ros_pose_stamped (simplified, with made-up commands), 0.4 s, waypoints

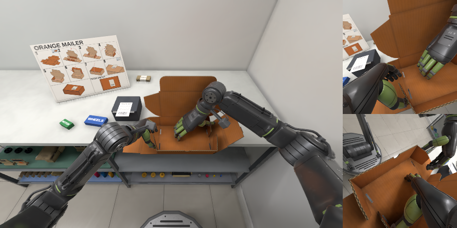R 462 -110 829, 20 -30 -93, -25 90 -35, 96, tips 15 -37 106, 21 130 107, 4 131 107, -13 131 104, -30 124 84. L 419 71 851, 3 -41 -91, -100 -7 0, 60, tips 12 -9 124, 21 -84 125, 4 -84 125, -12 -84 122, -28 -87 109. Base. Head 0 47. Camera 99 1 1337, 68 0 -73, 0 -100 0
right_pose: {position: {x: 0.4623, y: -0.1102, z: 0.8286}, orientation: {x: -0.143, y: 0.972, z: -0.167, w: 0.080}}
right_gripper: {position: 0.0960}
right_thumb: {thumb_x: 0.0152, thumb_y: -0.0366, thumb_z: 0.1061}
right_index: {index_x: 0.0207, index_y: 0.1297, index_z: 0.1069}
right_middle: {middle_x: 0.0041, middle_y: 0.1311, middle_z: 0.1074}
right_ring: {ring_x: -0.0126, ring_y: 0.1308, ring_z: 0.1043}
right_little: {little_x: -0.0304, little_y: 0.1243, little_z: 0.0844}
left_pose: {position: {x: 0.4195, y: 0.0714, z: 0.8514}, orientation: {x: 0.716, y: -0.666, z: 0.156, w: 0.142}}
left_gripper: {position: 0.0601}
left_thumb: {thumb_x: 0.0119, thumb_y: -0.0089, thumb_z: 0.1244}
left_index: {index_x: 0.0214, index_y: -0.0841, index_z: 0.1251}
left_middle: {middle_x: 0.0039, middle_y: -0.0840, middle_z: 0.1250}
left_ring: {ring_x: -0.0122, ring_y: -0.0843, ring_z: 0.1217}
left_little: {little_x: -0.0280, little_y: -0.0865, little_z: 0.1093}
base: {forward: 0.0000, left: 0.0000, turn_left: 0.000}
head: {pan: 0.000, tilt: 0.819}

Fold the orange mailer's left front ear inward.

right_pose: {position: {x: 0.4623, y: -0.1113, z: 0.8205}, orientation: {x: -0.149, y: 0.971, z: -0.169, w: 0.074}}
right_thumb: {thumb_x: 0.0127, thumb_y: -0.0336, thumb_z: 0.1089}
right_index: {index_x: 0.0214, index_y: 0.1300, index_z: 0.1075}
right_middle: {middle_x: 0.0051, middle_y: 0.1332, middle_z: 0.1083}
right_ring: {ring_x: -0.0125, ring_y: 0.1308, ring_z: 0.1043}
right_little: {little_x: -0.0304, little_y: 0.1249, little_z: 0.0836}
left_pose: {position: {x: 0.4101, y: 0.0247, z: 0.8456}, orientation: {x: 0.752, y: -0.630, z: 0.150, w: 0.120}}
left_gripper: {position: 0.0585}
left_thumb: {thumb_x: 0.0176, thumb_y: -0.0105, thumb_z: 0.1245}
left_index: {index_x: 0.0215, index_y: -0.0842, index_z: 0.1251}
left_middle: {middle_x: 0.0040, middle_y: -0.0835, middle_z: 0.1251}
left_ring: {ring_x: -0.0130, ring_y: -0.0848, ring_z: 0.1217}
left_little: {little_x: -0.0280, little_y: -0.0864, little_z: 0.1093}
base: {forward: 0.0000, left: -0.0001, turn_left: 0.000}
